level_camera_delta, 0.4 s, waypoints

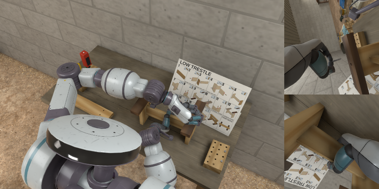R 112 1123 807, 44 -17 88, 7 99 15, 24, tips 21 29 150, 30 81 151, 6 66 151. L 233 952 667, 87 41 27, -30 0 95, 0, tips 25 -46 133, 28 -67 136, 9 -55 84. Base. Camera 1222, -3 77 64, 100 4 0

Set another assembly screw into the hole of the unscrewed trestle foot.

R500500500499500499485t504543486i500484496m501492497 L482498527507499476500t500496498i500503499m500500497
